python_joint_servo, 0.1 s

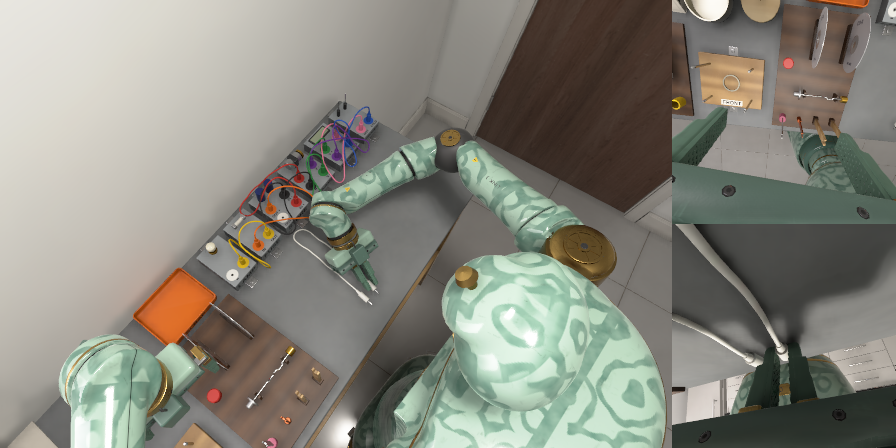R joints 93 23 -106 88 -88 105 33, 375 -82 16, -71 9 -70, -13 -99 0, 11. L joints -4 125 37 111 164 -112 75, 416 329 314, 0 0 -100, 0 -100 0, 110. Torso joints 237. Base. Camera 215 219 974, 30 -34 -89, -74 -67 0
right.servo_j([1.630, 0.408, -1.842, 1.536, -1.533, 1.837, 0.567])
right.gripper.move(0.011)
left.servo_j([-0.074, 2.184, 0.650, 1.931, 2.859, -1.962, 1.306])
left.gripper.move(0.110)
torso.move(0.237)
base.move(0.000, 0.000, 0.000)

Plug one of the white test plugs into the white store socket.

right.servo_j([1.693, 0.430, -1.825, 1.646, -1.584, 1.797, 0.652])
right.gripper.move(0.000)
left.servo_j([-0.071, 2.183, 0.650, 1.932, 2.860, -1.963, 1.306])
